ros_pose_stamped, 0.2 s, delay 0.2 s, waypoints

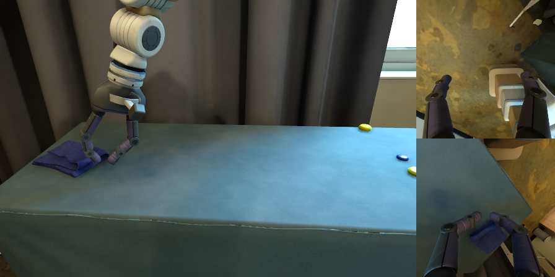R 380 -402 54, 14 35 -93, 9 93 36, 13, tips 0 -15 146, 0 15 146. L 560 280 223, 0 0 -100, 0 -100 0, 126, tips 0 75 146, 0 -74 147. Camera -123 -257 320, 71 -56 -44, -63 -78 -3
right_pose: {position: {x: 0.3800, y: -0.4020, z: 0.0536}, orientation: {x: 0.057, y: 0.980, z: 0.183, w: 0.060}}
right_gripper: {position: 0.0133}
right_thumb: {thumb_x: 0.0000, thumb_y: -0.0152, thumb_z: 0.1461}
right_index: {index_x: 0.0000, index_y: 0.0146, index_z: 0.1462}
left_pose: {position: {x: 0.5601, y: 0.2798, z: 0.2226}, orientation: {x: -1.000, y: 0.000, z: 0.001, w: 0.001}}
left_gripper: {position: 0.1261}
left_thumb: {thumb_x: 0.0000, thumb_y: 0.0745, thumb_z: 0.1460}
left_index: {index_x: 0.0000, index_y: -0.0741, index_z: 0.1465}

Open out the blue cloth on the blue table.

right_pose: {position: {x: 0.4574, y: -0.3816, z: 0.0668}, orientation: {x: -0.140, y: 0.987, z: 0.054, w: 0.062}}
right_thumb: {thumb_x: 0.0000, thumb_y: -0.0155, thumb_z: 0.1462}
right_index: {index_x: 0.0000, index_y: 0.0150, index_z: 0.1463}
left_pose: {position: {x: 0.5593, y: 0.2797, z: 0.2231}, orientation: {x: -1.000, y: 0.000, z: 0.001, w: 0.001}}
